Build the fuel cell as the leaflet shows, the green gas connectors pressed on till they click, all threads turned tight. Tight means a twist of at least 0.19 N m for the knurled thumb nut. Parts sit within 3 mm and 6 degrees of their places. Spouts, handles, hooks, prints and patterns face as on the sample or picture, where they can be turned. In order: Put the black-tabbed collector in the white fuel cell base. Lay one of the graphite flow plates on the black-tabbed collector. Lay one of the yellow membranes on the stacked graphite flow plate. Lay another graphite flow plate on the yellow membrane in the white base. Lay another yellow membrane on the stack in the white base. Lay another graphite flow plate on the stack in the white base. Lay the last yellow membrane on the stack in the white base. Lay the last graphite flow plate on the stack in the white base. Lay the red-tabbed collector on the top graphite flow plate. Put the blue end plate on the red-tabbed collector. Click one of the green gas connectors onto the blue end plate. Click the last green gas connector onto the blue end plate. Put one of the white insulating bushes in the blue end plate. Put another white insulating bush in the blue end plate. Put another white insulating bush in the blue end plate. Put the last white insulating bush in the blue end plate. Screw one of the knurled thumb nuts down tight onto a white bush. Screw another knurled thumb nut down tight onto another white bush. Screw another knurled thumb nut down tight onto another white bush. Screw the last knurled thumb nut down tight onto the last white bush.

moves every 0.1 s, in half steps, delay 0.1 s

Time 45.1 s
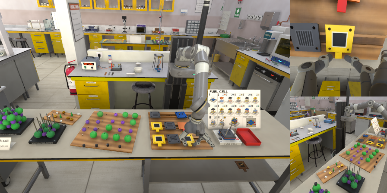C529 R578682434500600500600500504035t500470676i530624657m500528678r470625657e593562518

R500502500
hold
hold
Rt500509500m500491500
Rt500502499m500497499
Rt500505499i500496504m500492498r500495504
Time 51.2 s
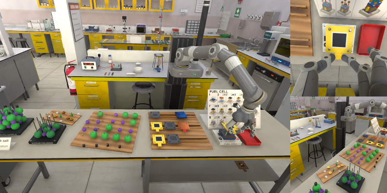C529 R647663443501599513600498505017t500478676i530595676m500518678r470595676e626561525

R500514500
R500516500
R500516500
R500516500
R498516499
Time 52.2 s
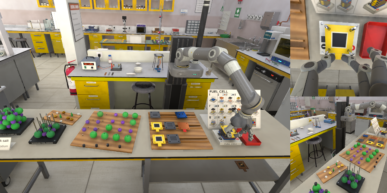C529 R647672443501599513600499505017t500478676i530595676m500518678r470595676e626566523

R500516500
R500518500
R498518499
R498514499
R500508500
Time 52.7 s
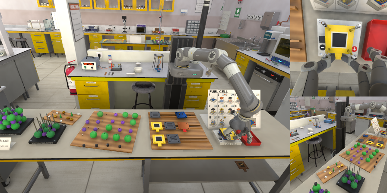C529 R646677443501599513600499505017t500478676i530595676m500518678r470595676e626569523

hold
hold
hold
hold
R500498500t500503499m500496499
R500494500t500501500m500499500
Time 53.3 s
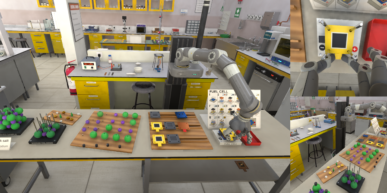C529 R647677443501599513600499505017t500478676i530595676m500518678r470595676e626570523

R500480500t500498500m500501500
R500460500t500497500m500503500
R500430500t500496500m500504500
R496414502500502500500t500492500i500509496m500509500r500508496
R479422502499514502500t500484500i500517491m500516500r500517491
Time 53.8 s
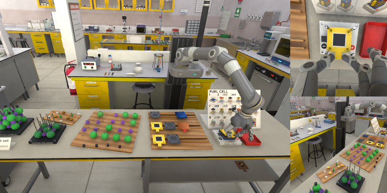C529 R647668443501599513600498505023t500475676i530595676m500521678r470595676e626564524

R456442502499526504500t500478500i500517491m500523500r500517491
R436470502498532506500t500473500i500516489m500527500r500516489e490460513
R426494503496536505500i500514489m500521500r500513490e488468509
R420510503498536503500i500511491r500511491e482476504
R418514504498536503500i500508494r500508493
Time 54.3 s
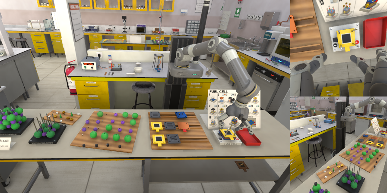C529 R634656444501599510598501481079t500448676i530616664m500550679r470616664e623550528

R419514502496536505500
R420512503495536504500
R419512502496536502500
R419514502498536503500r500501500
R419514502498536503500
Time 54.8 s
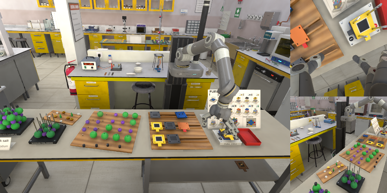C529 R611659444501600507585502448089t500443676i530624657m500555678r470624657e616546528

R422514505496536502500
R420514503496536502500
R419512502496536502500e482504494
R420514503496536502500
R422514505496534502500
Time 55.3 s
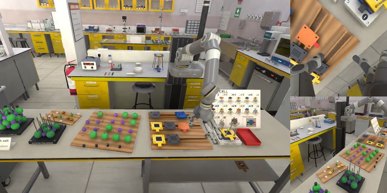C529 R588663445501600503561502421089t500443676i530624657m500555678r470625657e609546526

R419514505496534502500
R419514502494536501500
R422516502496536499500
R422516502497536500500
R429522502497534500500
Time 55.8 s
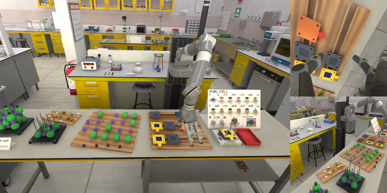C529 R566668446501600499530499405089t500443676i530624657m500555678r470625657e601548524

R442528502496528499500e481524489
R466526502497518500500e490518493
R488520503497510500500e496510495
R497510500
R500504500
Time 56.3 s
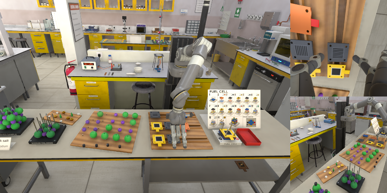C529 R553674446501600497507497400089t500443676i530624657m500555678r470625657e596553521

hold
hold
hold
R500520500
R500540500
R500540500
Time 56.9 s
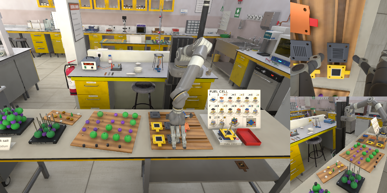C529 R553676446500600496507496400089t500443676i530624657m500555678r470625657e596554520

R501526498
R502512501
hold
hold
Rt500504500m500496500
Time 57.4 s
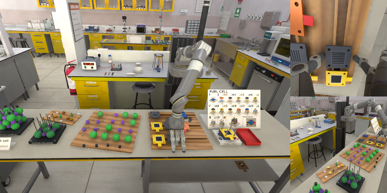C529 R553683446500600496507496400089t500443676i530624657m500555678r470625657e595558519

Rt500512500m500489500
Rm500489500
Rt500511500m500488500
Rt500501500m500497500
Rt500504499i500498502m500490498r500498502
Rt500509499i500494505m500483497r500494505
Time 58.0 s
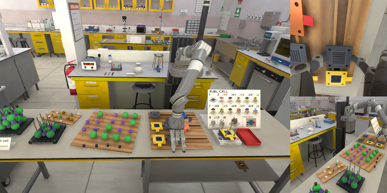C529 R553683446500600496507496400074t500450676i530624657m500548679r470625657e595558519

Rt500512498i500492507m500481496r500491508
R500498500t500514498i500492507m500481497r500492507
R500488500i500492506r500492506
R502476501500498500500i500492506r500492506
R509456502502490501500i500493505r500494504
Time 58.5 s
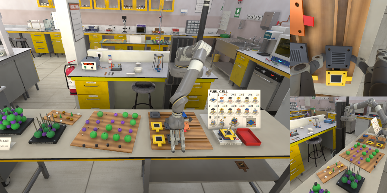C529 R553682446500600496507496400073t500450676i530615665m500546678r470615665e595557519

R522440504502480501500i500493504m500481497
R546442504500470500500i500497502r500499500
R566456509500464500500i500497502
R577470510502462501500i500495503
R583478509503462500500i500497502e539474519
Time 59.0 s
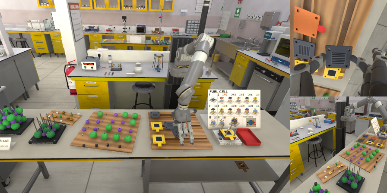C529 R563669447501600496529496404073t500451676i530607671m500546678r470603673e599546524

R586480509503462500500
R583482509502464501500
R582482511500464500500
R582482511501462498500i500501499
R583480509503462500500
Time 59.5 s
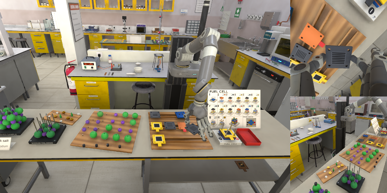C529 R586663450501600497562497421073t500451676i530604672m500546678r470602674e609538530

R583482509502464501500
R583482509500464500500i500498501e530486520
R583482512501464498500e529488519
R582480511501464498500i500496502e524488518
R583482509500462500500
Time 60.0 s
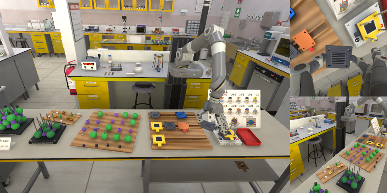C529 R609658453502600499586498448073t500451676i530604673m500546678r470602674e617534535

R583482509500462500500
R583482509501464498500i500497501
R583482509500464497500
R580486509500464497500i500497501
R576498509500464500500i500496502
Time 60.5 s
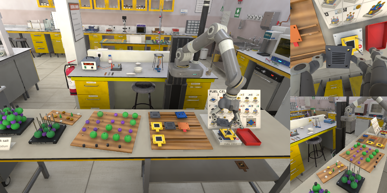C529 R633653456503600500598497482072t500451676i530599675m500546678r470602674e622532539

R564514508500470500500
R535520503500484497500e517514497
R509518502e510510497
R499512502500500500500e502506497
hold
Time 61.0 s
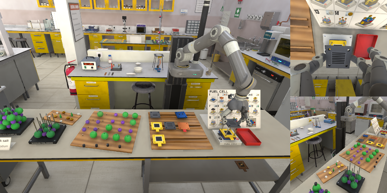C529 R646656457504600500600496504072t500451676i530595676m500546678r470602674e627535539

R498500499
hold
hold
hold
R499506502
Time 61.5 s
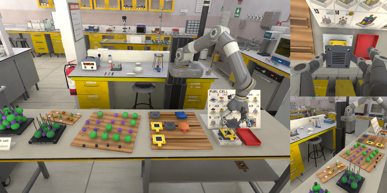C529 R646657457503600500600497504072t500451676i530595677m500546678r470602674e627535539

R497512500500498500500
R497512500
R500508500
R500506500
R500508500
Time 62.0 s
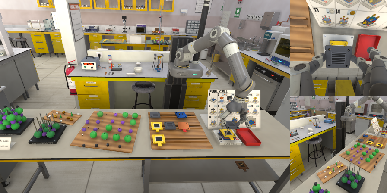C529 R646659457503600501600497505072t500451676i530595677m500546678r470602674e627536538

R499508502
R499508502
hold
hold
hold
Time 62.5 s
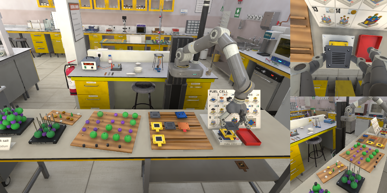C529 R646661457503600500600497505072t500451676i530595677m500546678r470602674e627537538

R500504500
R500512500
R500518500
R500522500
R500528500
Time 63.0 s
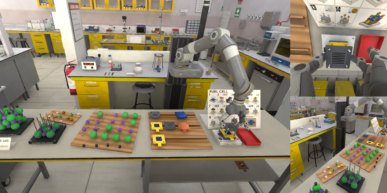C529 R646664457503600501600497505072t500451676i530595677m500546678r470602674e627538537

R502534501
R502536501497500500500
R500532500
R500526500
R498516499500500500500
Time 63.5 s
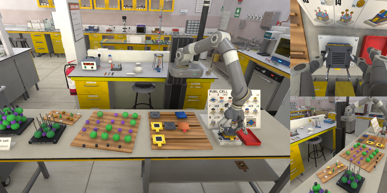C529 R646673457503600500600497505072t500451676i530595677m500546678r470602674e628543534

R498508499
hold
hold
Rt500510499m500486498r500505497
R499496502t500503500m500495500r500502499
R499490502t500499500m500501500r500501500
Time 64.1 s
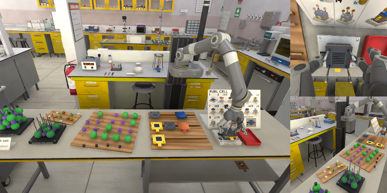C529 R646675457503600500600497505073t500451676i530595677m500547678r470602674e628544533

R500484500t500498500m500502500r500499500
R500480500t500497500m500503500
R500478500t500496500m500503500r500498501
R500484500t500492500i500514492m500508500r500510494
Ri500522487r500516489
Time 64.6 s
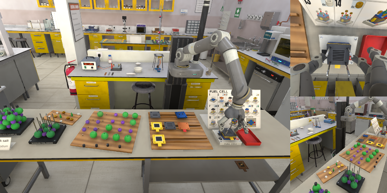C529 R646670457503600499600497505080t500447676i530595676m500551678r470601674e628542535

Ri500523486r500517488
Ri500516489r500513490
R499496502t500505500i500511491m500496500r500510491
R499480502t500512500m500488500
R497458500r500504496
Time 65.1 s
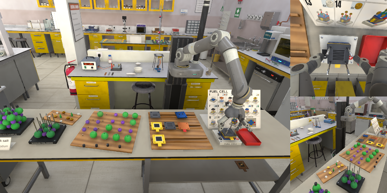C529 R646669457503600500600497505088t500443676i530622659m500555678r470622660e628541535

R487436498t500511500m500488500e494468518
R470428493t500511500m500488500
R439452485t500512500m500488500
R408486479502500501500t500512500m500488500
R395508477t500508500m500494500
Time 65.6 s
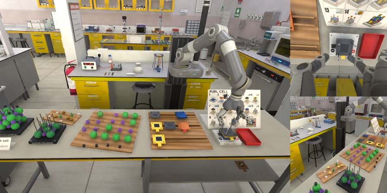C529 R636655455503600499600497505053t500460676i530623659m500536678r470625657e623533538

R395514477t500504499i500501499m500494499r500498502
R397514478t500503500i500502498m500497500r500500501
R398514477500502503500t500503499i500501499m500496499e461516479
R398514477t500507499i500499501m500490498r500495504e461518479
R399516478t500501500i500502498m500499500r500499500e454520478
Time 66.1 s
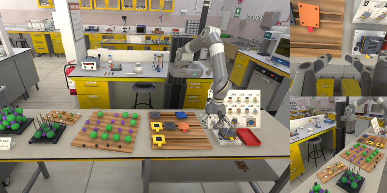C529 R606659449502600500600498504038t500467676i530622659m500529678r470624658e610536532

R397516478t500505499i500501499m500493498r500500499e451522479
R397514478t500500501i500503497m500504502r500506494e451524479
R398514477i500504496m500503501
R398514477499500502500
R397516478
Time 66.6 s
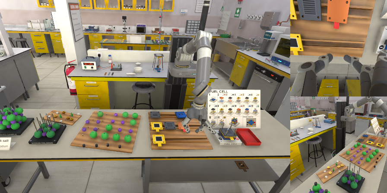C529 R578663442502600500600498504034t500470676i530622660m500527678r470618662e596543526

R397514478
R398514477499500502500
R398514477
R399516478
R401518479
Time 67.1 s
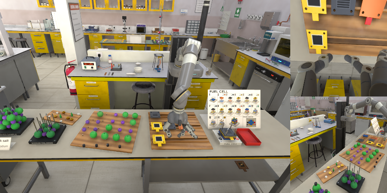C529 R549667436501600500600499504035t500469676i530622660m500528678r470619662e579555521

R411524482499500502500
R429528485
R460526490
R485520497
R497510498
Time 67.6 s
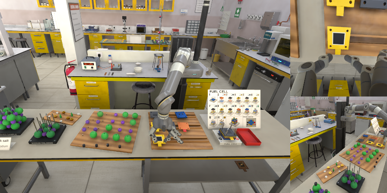C529 R530674432501600500600499504035t500469676i530622660m500528678r470619662e565572519

R500506497
hold
R500500500
hold
hold
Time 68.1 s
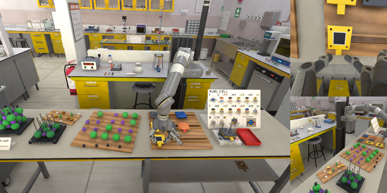C529 R530675432500600500600500504035t500469676i530622660m500528678r470619662e565574518

R502520501
R502538501
R502538501
R500526500
hold
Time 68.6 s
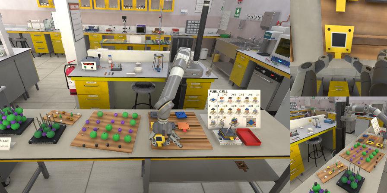C529 R530682432500600500600500504035t500469676i530622660m500528678r470619662e565578518

R499502502
hold
hold
R500500500t500505500i500503497m500496500
Rt500508500m500493500
Rt500504499i500502498m500495499r500505496
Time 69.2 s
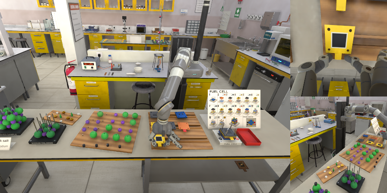C529 R530683432500600500600500504034t500470676i530622660m500527678r470619662e565579518

Rt500503500i500504497m500498500r500506495
Rt500505500m500495500
Rm500496500
Rt500505500m500496500
Rt500501499m500498499
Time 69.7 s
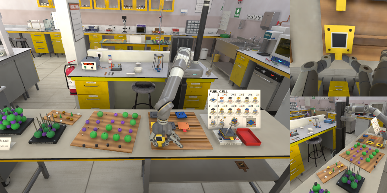C529 R530683432500600500600500504020t500477676i530624658m500520678r470624658e565579518

Rt500504498i500496504m500493497r500498502
Rt500505498i500493506m500491497r500492506
Ri500493506r500490508
R500494500i500492506
R500488500i500492506r500492506
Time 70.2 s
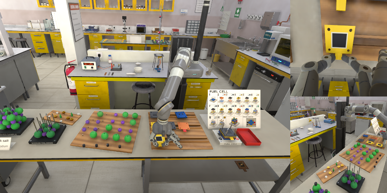C529 R530683432500600500600500504017t500478676i530619662m500519677r470618663e565579518

R500486500i500492506r500492505
R500482500i500492505r500492505
R504472501i500492505r500492505
R512464501502500501500i500493504r500492505e520474500
R530460503i500492504r500492505
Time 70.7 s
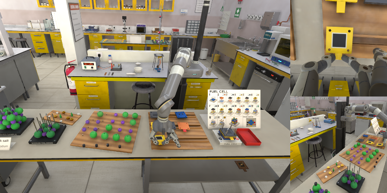C529 R531678432500600500600500504017t500478676i530607670m500519677r470607670e565575518

R550460502503500500500
R562466506i500494503
R571476508503500500500i500494503
R578476508504500498500
R581474508506500499500
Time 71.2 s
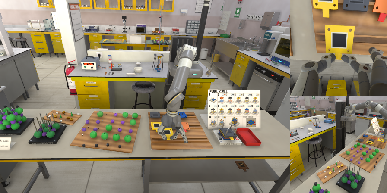C529 R544668433500600501600500504017t500478676i530598675m500519677r470599675e575563519

R588476508
R596478508503500500500
R600480509503500500500
R602482510506500499500
R602484510e557486507
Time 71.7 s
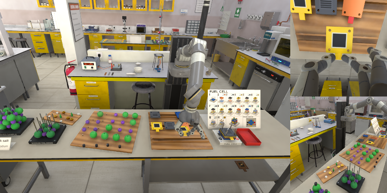C529 R570662436500600504600499504017t500478676i530595676m500519677r470599675e589553521

R600486509503500500500e560488507
R603486509503500500500
R602486510504500498500
R602486510506500499500
R603484509
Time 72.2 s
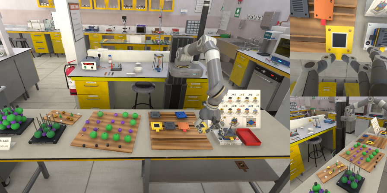C529 R599658439501600507600499504017t500478676i530595676m500519677r470599675e604549524

R604486510503500500500
R602486510504500498500
R597488510
R591494508503500500500
R577504507503500500500
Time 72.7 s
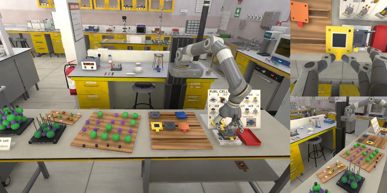C529 R627654441501599511600498504017t500478676i530595676m500519677r470599675e617550526

R558512506
R542514504501500498500
R532512504
R526506502501500498500
R520504503
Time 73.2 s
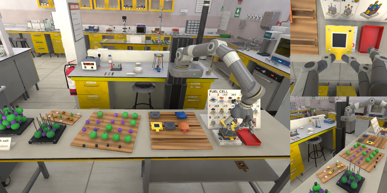C529 R643656443501599512600498504017t500478676i530595676m500519677r470599675e623555526

R516504502e513508502
R509506502
R503506500
R500506500
hold
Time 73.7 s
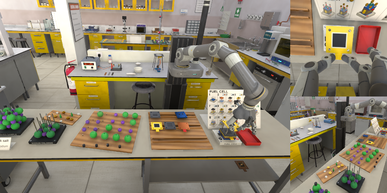C529 R647658443502599513600498504017t500478676i530595676m500519677r470599675e625558526

hold
hold
hold
R500500500500500503500
hold
